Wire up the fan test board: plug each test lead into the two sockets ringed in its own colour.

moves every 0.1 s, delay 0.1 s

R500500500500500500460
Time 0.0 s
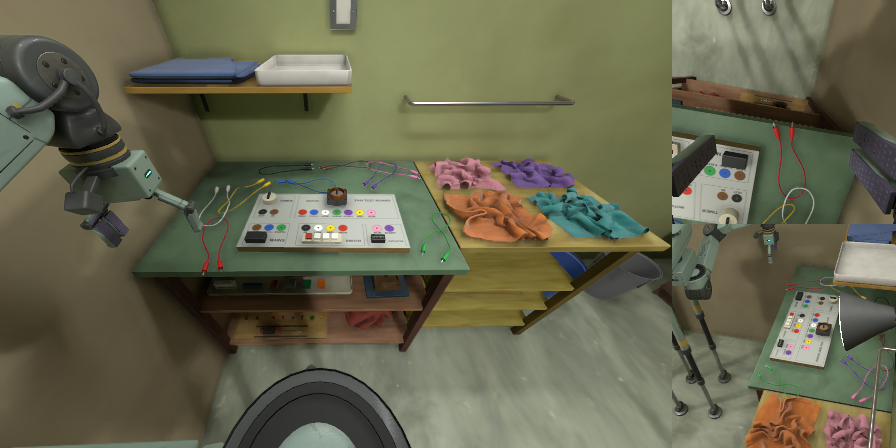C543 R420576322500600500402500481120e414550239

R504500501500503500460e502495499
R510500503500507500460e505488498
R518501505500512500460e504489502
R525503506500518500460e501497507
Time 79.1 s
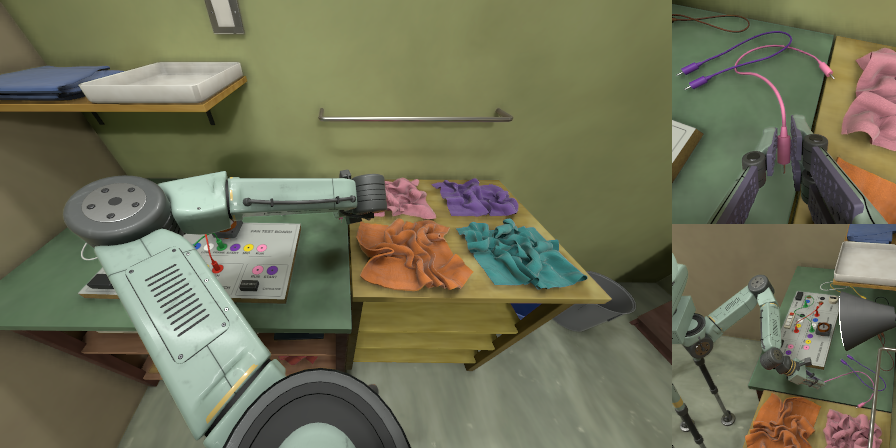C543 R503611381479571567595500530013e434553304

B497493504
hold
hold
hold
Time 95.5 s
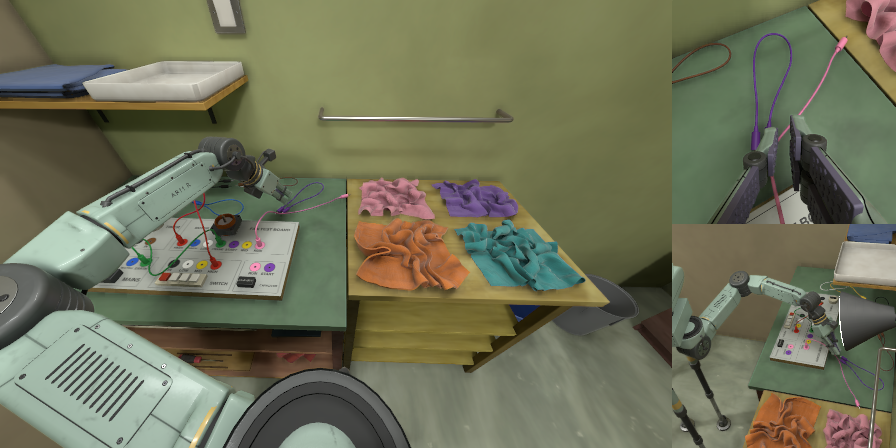C543 R458607394530581550586500449011e415563277

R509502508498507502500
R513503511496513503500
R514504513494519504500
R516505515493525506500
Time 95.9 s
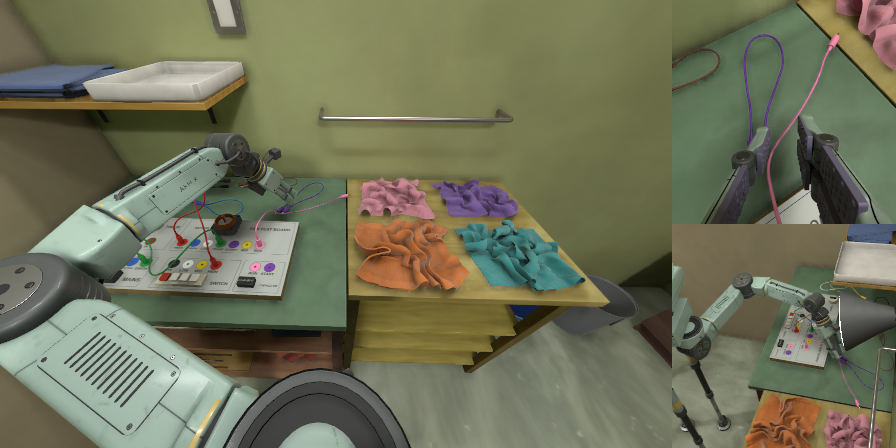C543 R462608397533583545580501440026e417564283

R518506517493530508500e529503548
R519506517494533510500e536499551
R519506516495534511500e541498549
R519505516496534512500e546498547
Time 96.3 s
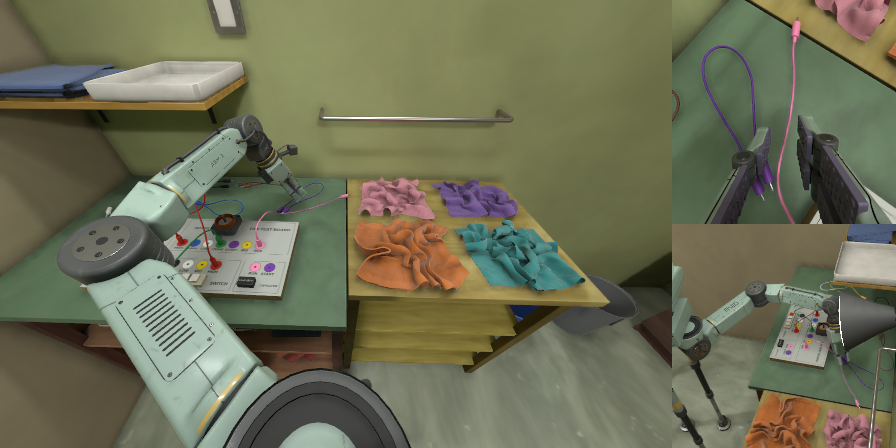C543 R469610404537590521549500413026e428566303

R519505515497535513500e549497542
R519504514499535513500e549496537
R518504513501534512500e546495531
R518504512502535512500
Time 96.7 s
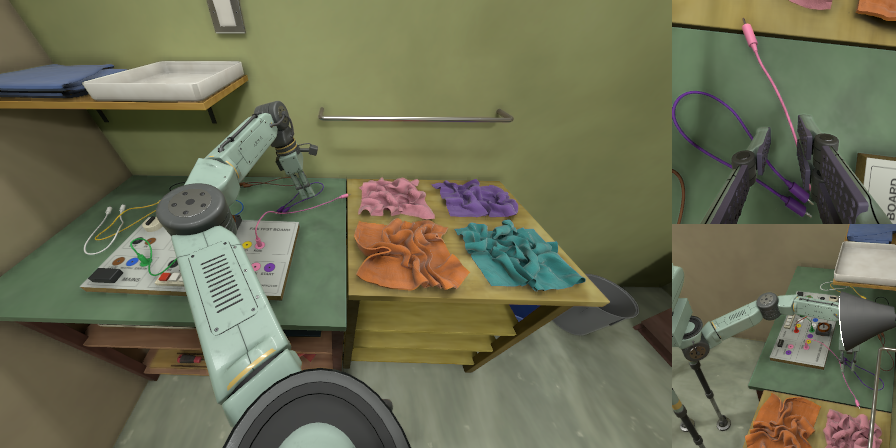C543 R477612410527596500502500400026e447565321

R518503511503536512500
R517502510505535510500
R516502509506535509500
R516502508507535508500
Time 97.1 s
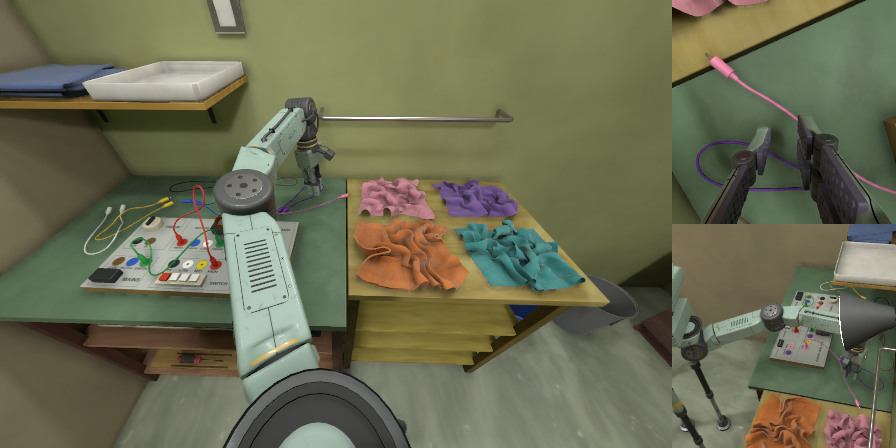C543 R484614414510599495453500412026e463564329

R516501507507535508500e503494499
R515500506508535506500e496492496
R514500505508536505500
R513501504508536503500
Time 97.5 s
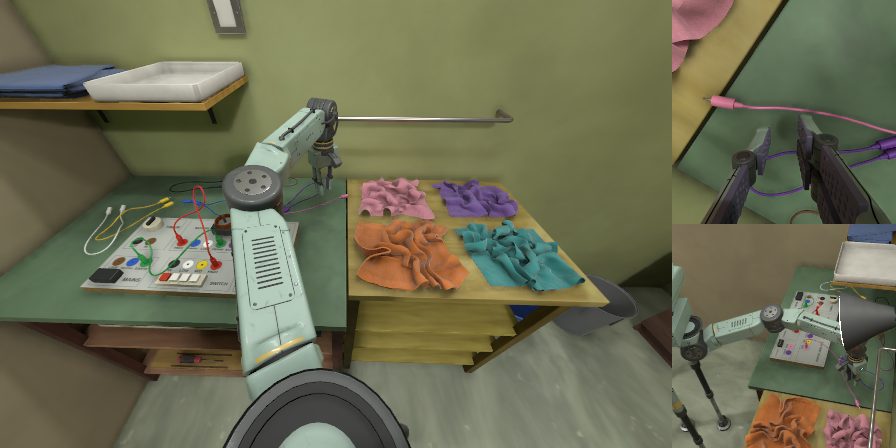C543 R491614418497600505413500451026e464562329

R513500504508536502500
R512499504507536501500e487502494
R512499503507537500500e488502496
R511500503506536499500e489504496
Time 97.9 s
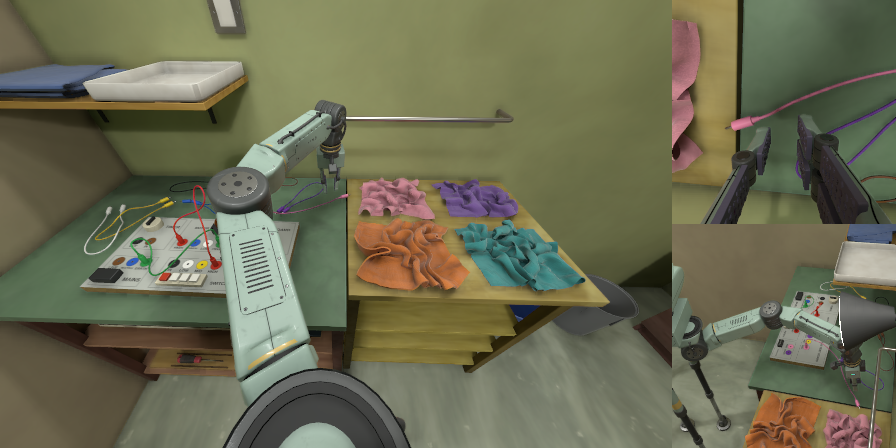C543 R496614419499599515400499495026e460563328

R511500503505536498500e492507498
R511500503503536498500e499507502
R511501503502536499500
R511503504501535499500
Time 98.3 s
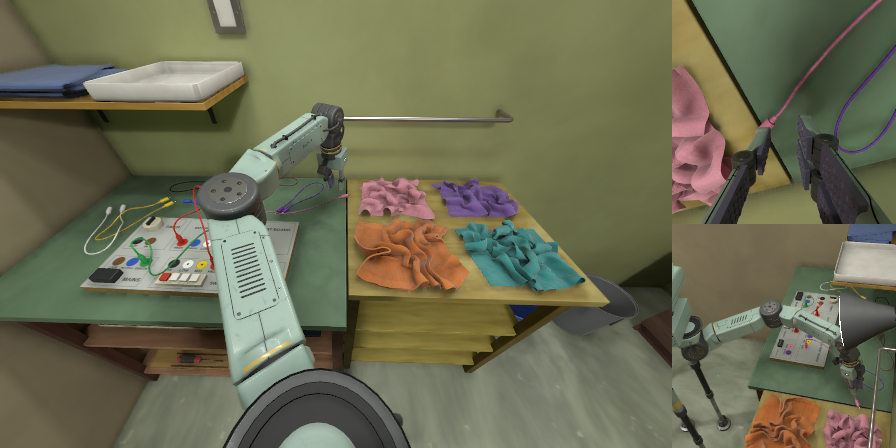C543 R501614420510598520411500545026e457565327

R510505504501533499500
R508507503501529499500
R508509503501524500500
R505511502500516500500
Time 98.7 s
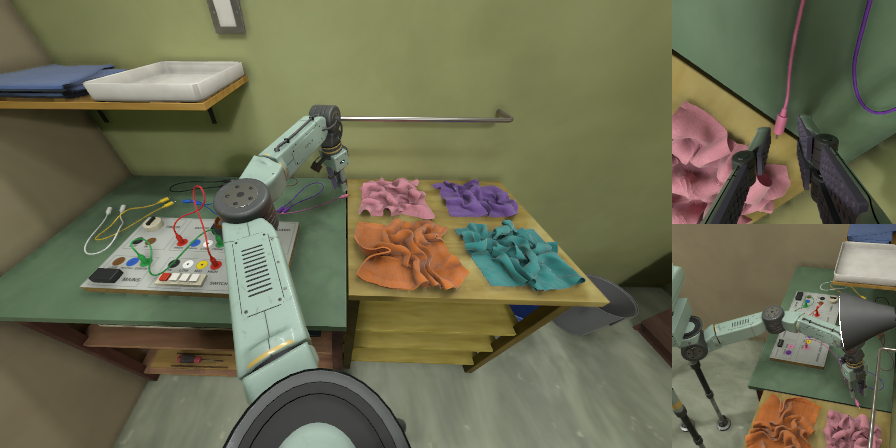C543 R505616422520597513445500583026e463570330

R504512502500510500500
R501508501
hold
hold
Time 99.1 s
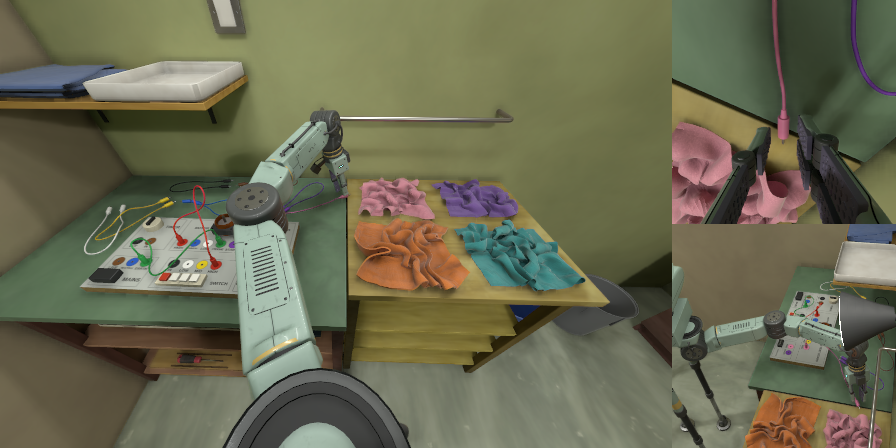C543 R506620423521597510455500590026e465573331

hold
R499502500498500504494
R498504499496501509500e519492506
R498507498494501513500e529491509
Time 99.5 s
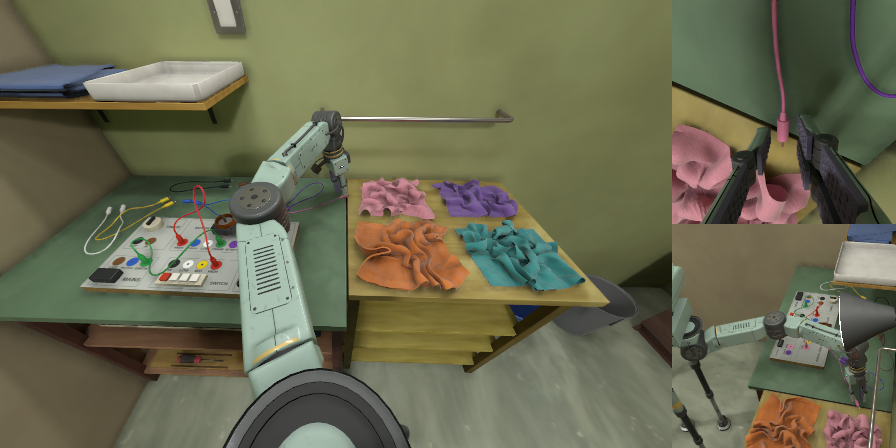C543 R506621423518598509456500590026e466572332

R497509499494501513500
R498511499496501509500
R499511499
R500507499
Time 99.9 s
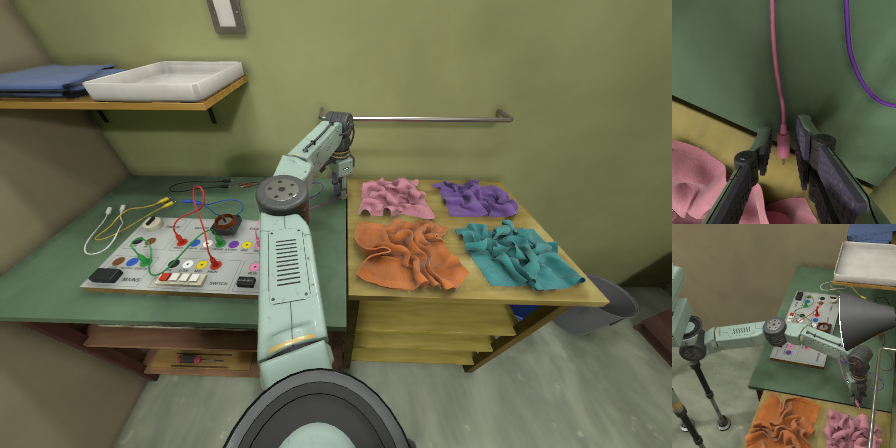C543 R505624422503600502457500590021e476570335

R500503500
hold
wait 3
R500500500499500501500
R500501501499500502500
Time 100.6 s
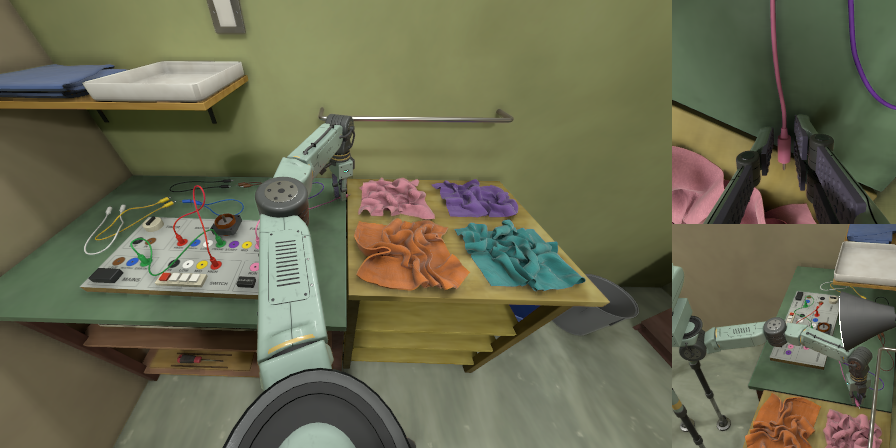C543 R505626422503600502457500590020e476571335

hold
hold
hold
R500500500500500500491
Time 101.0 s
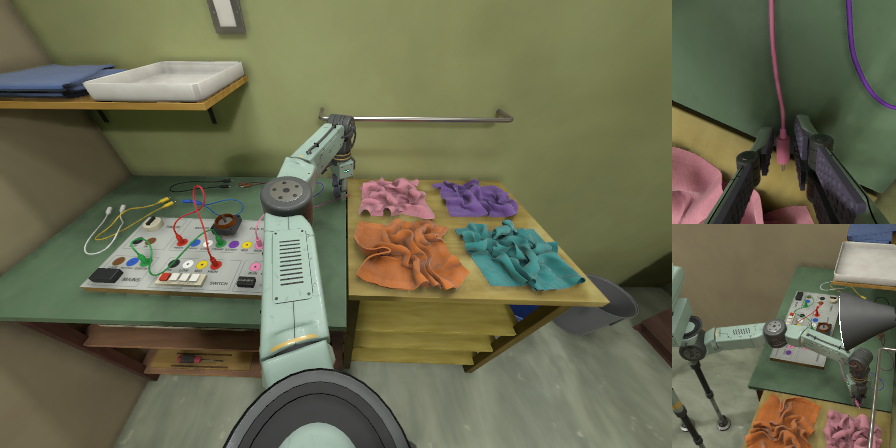C543 R505626422502600501457500590020e478572335

hold
hold
hold
hold
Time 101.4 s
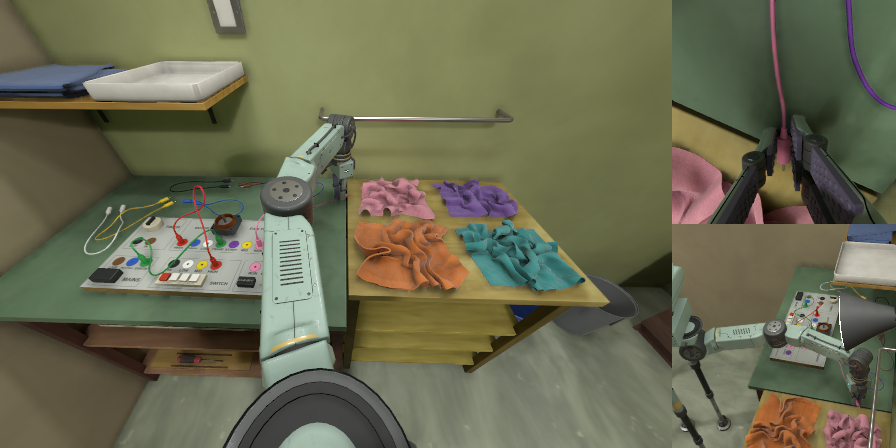C543 R505626422502600501457500590013e478571335

hold
R500495499
R499488498500502500500
R498480495499506502500
R497475493498510505500
R497473491496515510500
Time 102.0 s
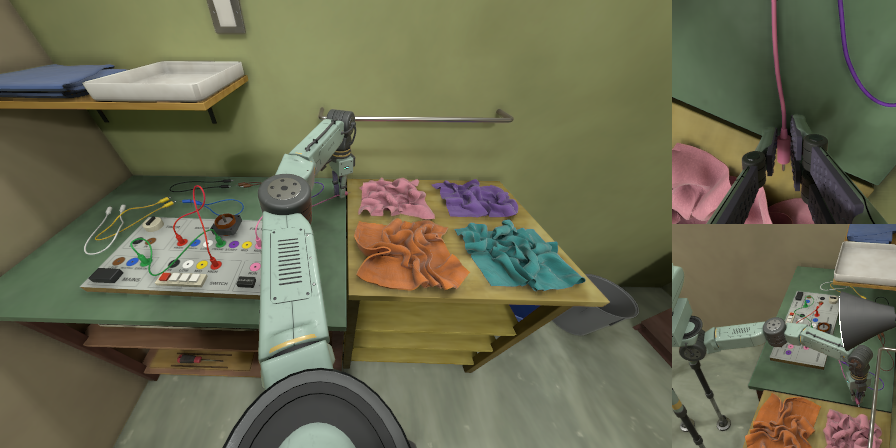C543 R505622421501600501460500592013e478569335

R497477491495519517500
R497482491495522524500
R497486490497523527500e515483499
R496487489499523528500
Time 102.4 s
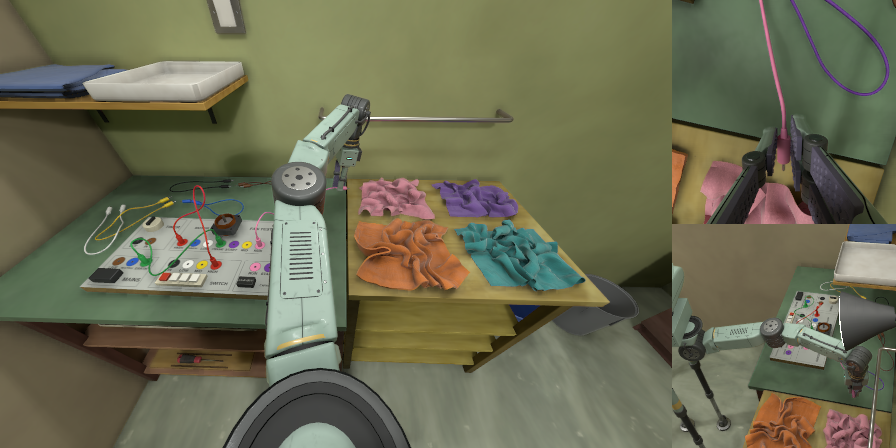C543 R503611417474596498489500599013e486562335

R495489489501523527500
R495491488503525526500
R494492487505526525500
R493492487507526523500e475473485
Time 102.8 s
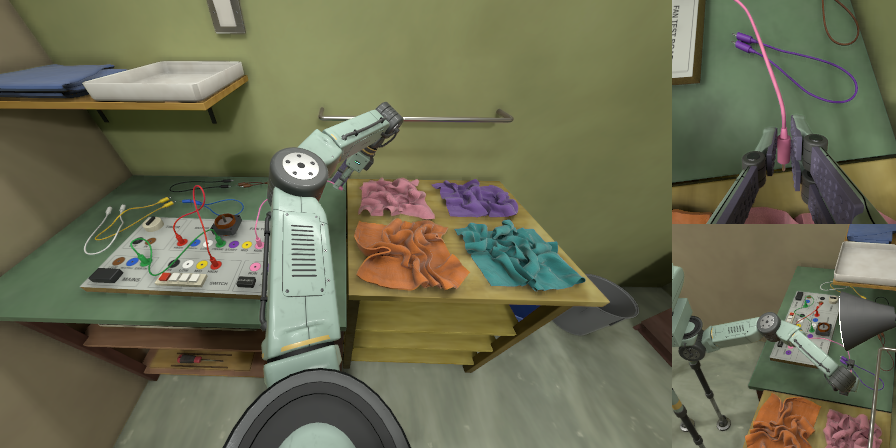C543 R502607413444582512520499598013e482556333

R492493486508528520500e471471481
R490495485509529518500e461484481
R489496485511530516500e450501481
R489497487513530514500e443512479
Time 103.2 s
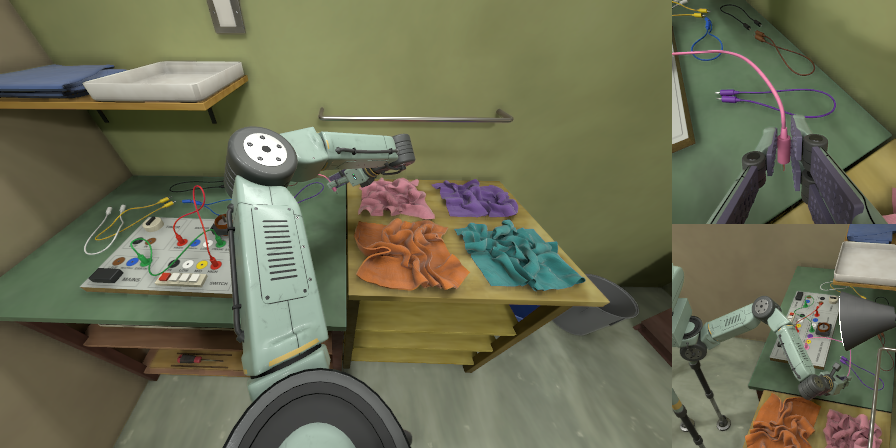C543 R498604408433559545556500583013e469546326

R489497487513530512500e441520475
R488497487514530510500e437523467
R487496487515531508500
R485495488515532506500e446495445
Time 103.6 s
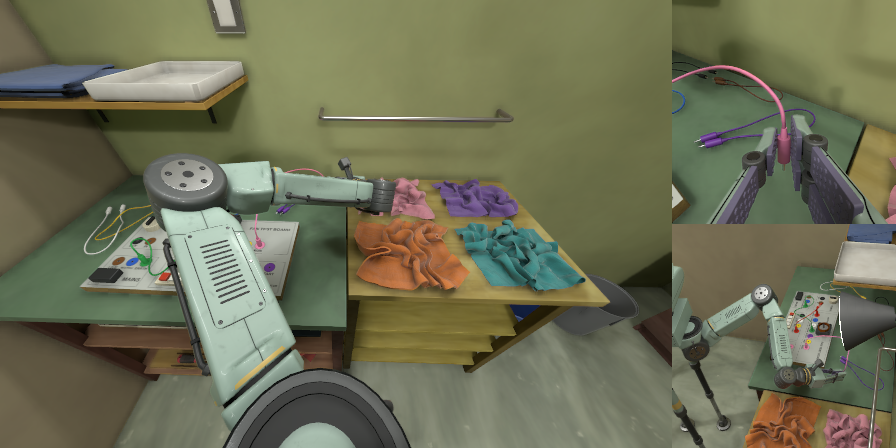C543 R493603402453537580586500551013e445553315

R484496487513533503500e450493436
R482497486510535501500e449501425
R481496485507536500500
R481495484504535500500
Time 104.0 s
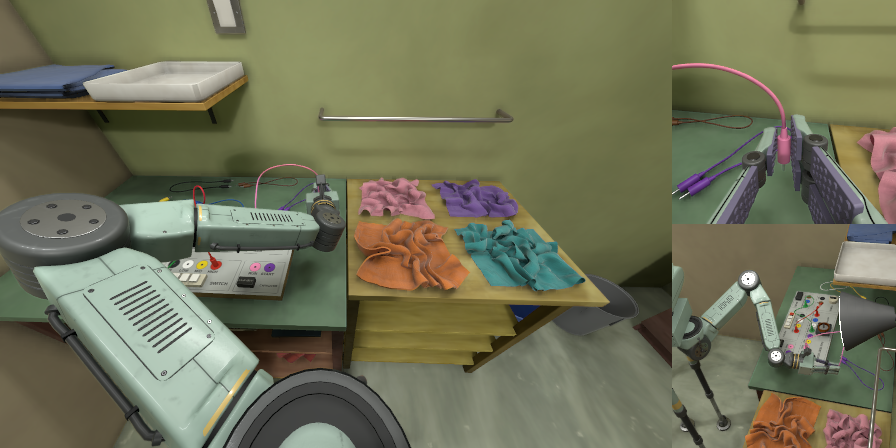C543 R487601396494518598600499506013e424552289

R481495486502533500500e469536430
R481496487500531500500
R479498487499530500500
R478497486500530500500
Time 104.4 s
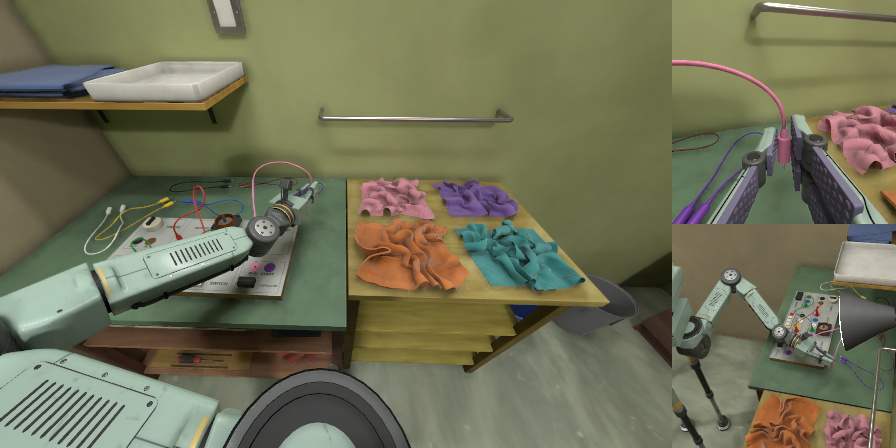C543 R480599389544515589590500456013e408573256

R473497478500527500500
R467497467499522501500
R463497456495513505500
R464498450490504510500
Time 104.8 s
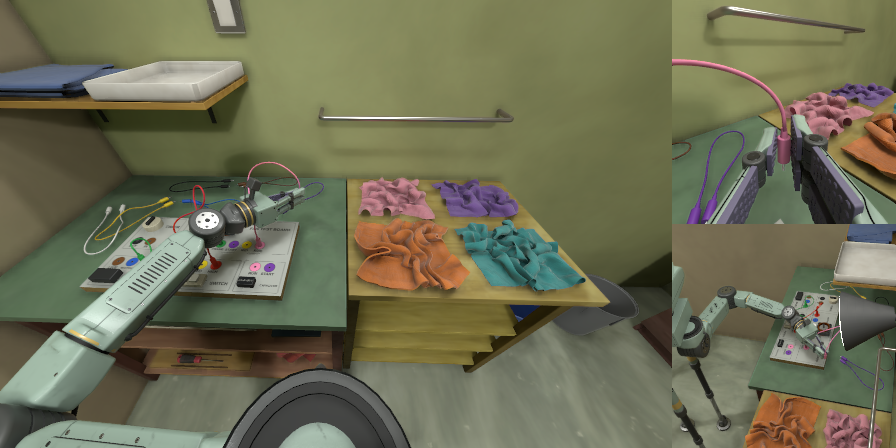C543 R468598378571517568569501428013e408593245

R466498446485497514500
R468500445482493516500
R472507448483487514500
R477516452485480511500
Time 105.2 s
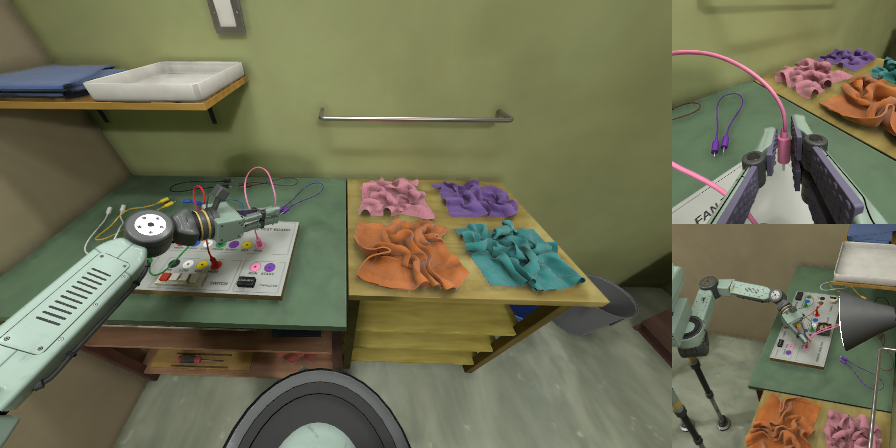C543 R456598358564541566572501430013e410574228

R485525463489479507500
R491530477493484504500
R495528490497491501500
R498523497
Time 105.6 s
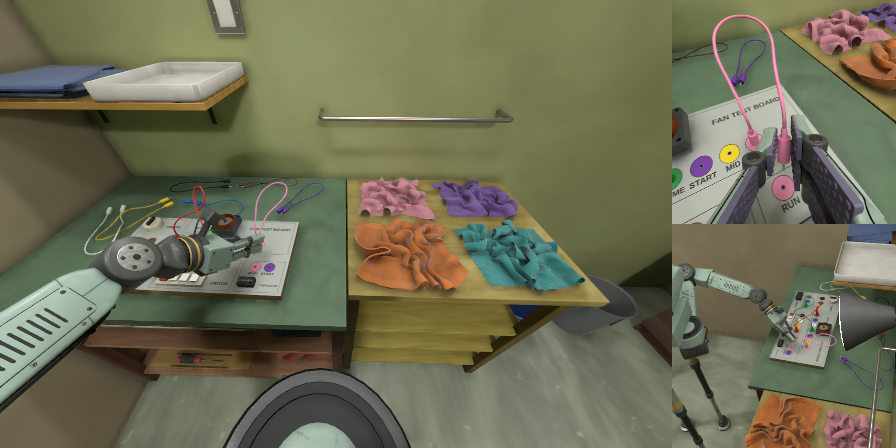C543 R449608342539558572588500453013e421552210

R499514500
hold
hold
hold
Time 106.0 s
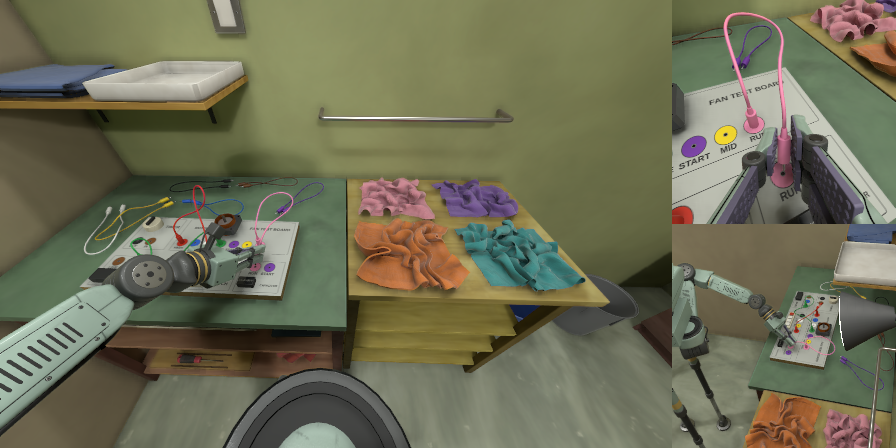C543 R449613342538558572589500454013e421553210

R500500500
hold
hold
hold
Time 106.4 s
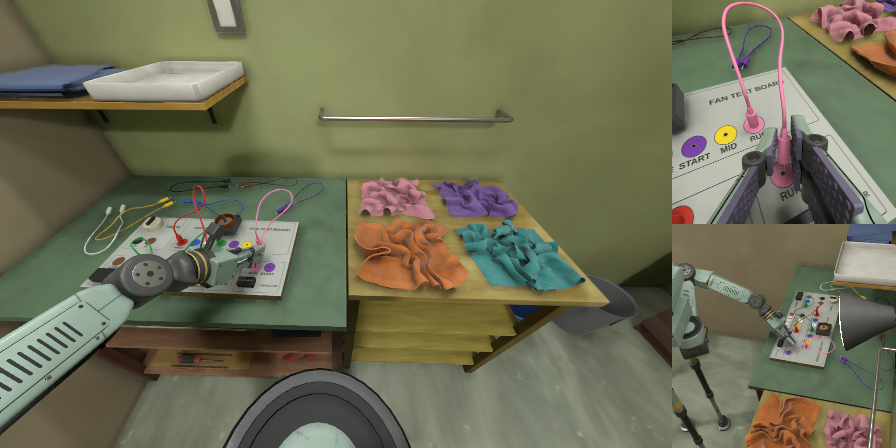C543 R449613342538558572589500454013e421553210

hold
hold
hold
hold
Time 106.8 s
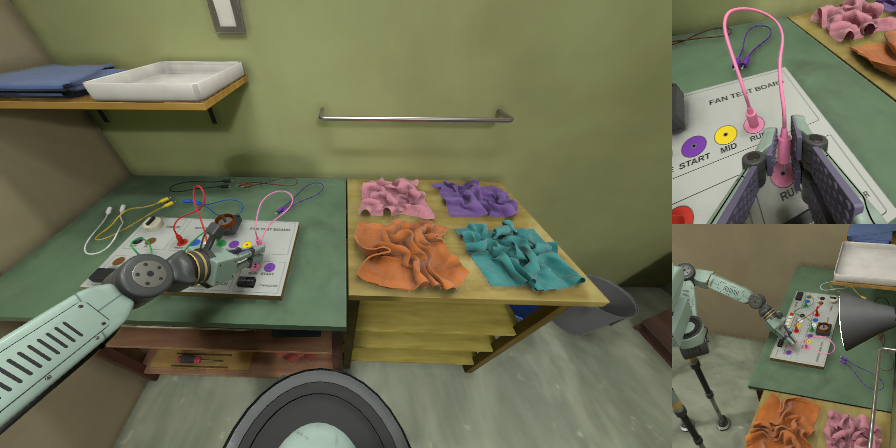C543 R449613342538558572589500454013e421553210

Re498509498
Re495521495
Re494528494
Re495529495
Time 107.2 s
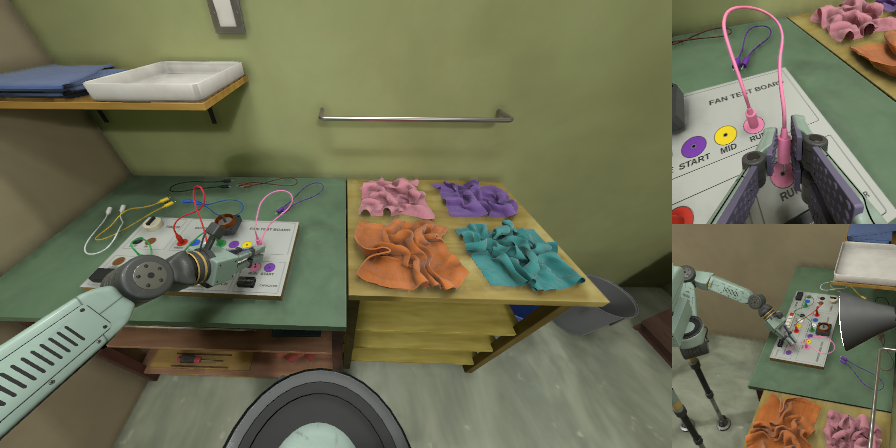C543 R449613342538558572589500454013e419560209

Re495533496
Re495537496
Re496536498
Re497538500
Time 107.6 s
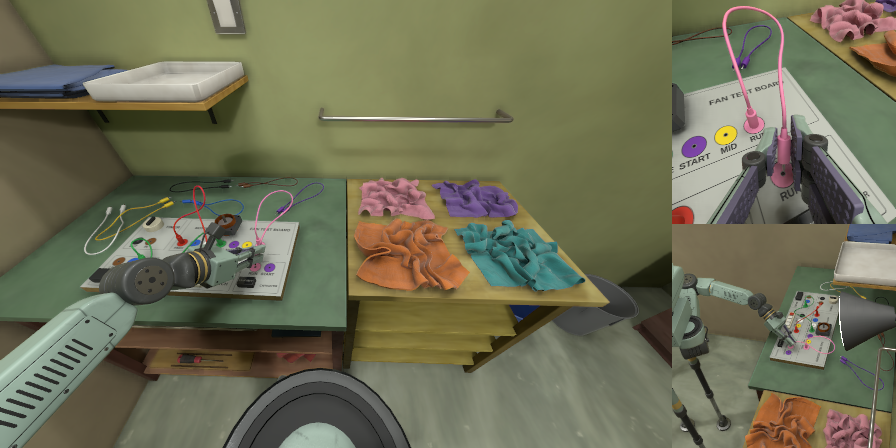C543 R449613342538558572589500454013e418571208

Re498540501
R500501500e500536502
R499504499e501523501
R499503499500500501500
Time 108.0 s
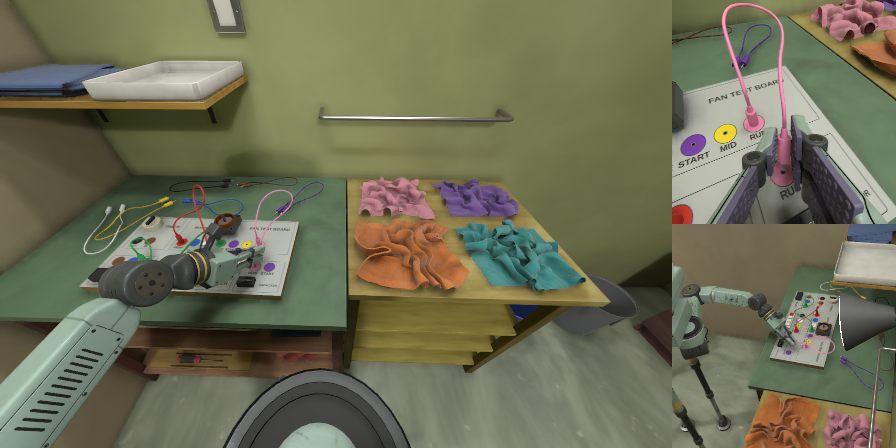C543 R449615342538558572589500454013e417589208

R499507499
R500504500
R500502500
R500502499498500501500
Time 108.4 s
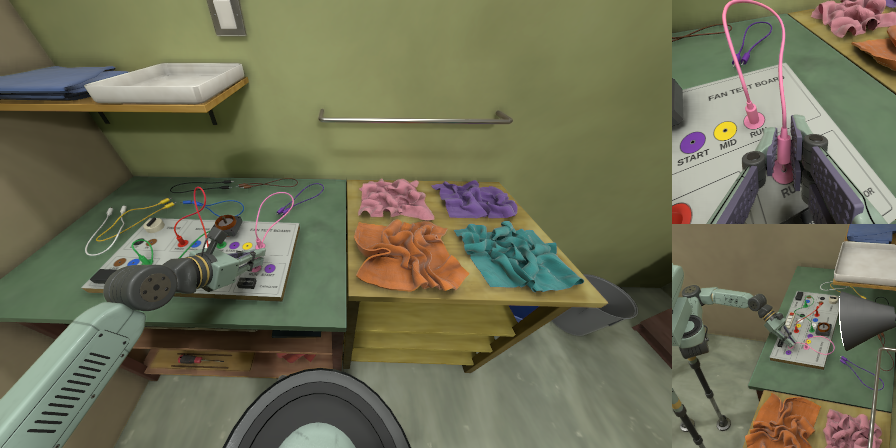C543 R449616341537559572589500454013e417589208

R499500499495500502500
R498499497492500504500
R498498496490500506500
R498498496488500507500
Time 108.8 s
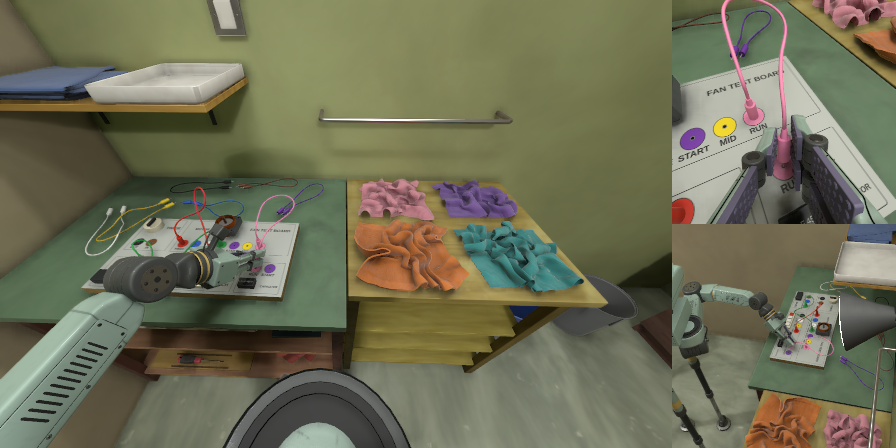C543 R448616341534567566589500454013e416581211

R498498496487500507500
R498499496488500506500
R498500497490500505500
R498500498492500504500
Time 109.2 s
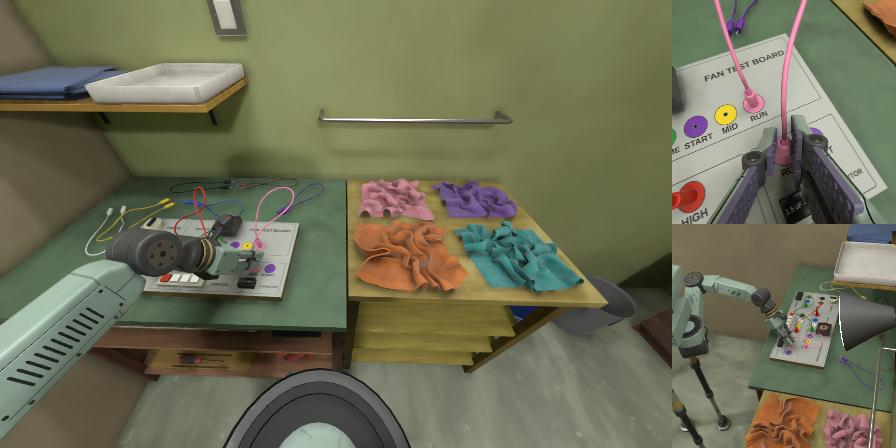C543 R448615339528579555589500454013e414570216

R499500499
hold
hold
hold
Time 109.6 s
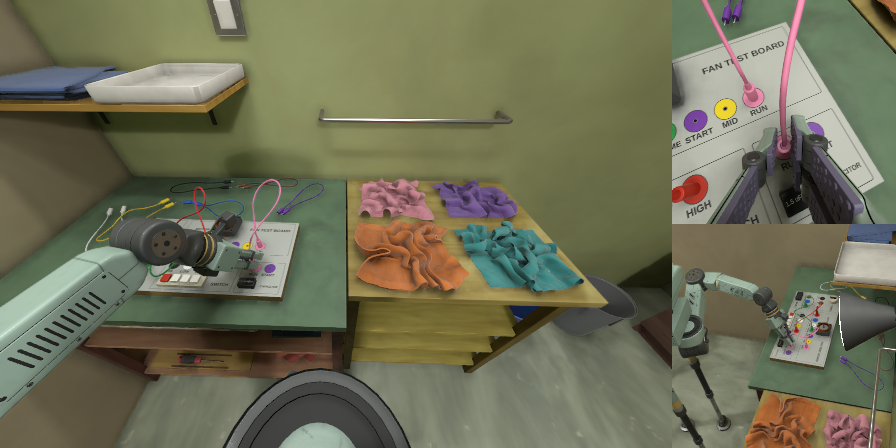C543 R447615339527582551589500454013e414566219

R500500500500500501494
R500501501498500502494
R501501502497500502494
R501503501497500502500
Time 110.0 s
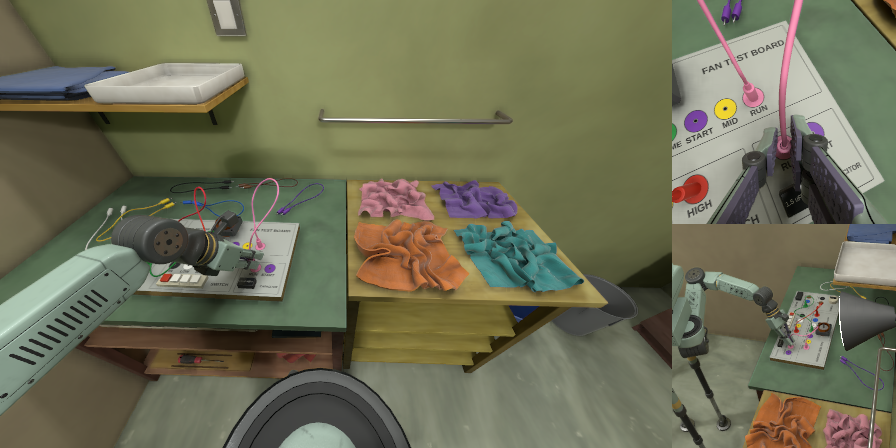C543 R447615339525583549589500454012e414565220

R500505500
R500507500
R500508500
R500508500
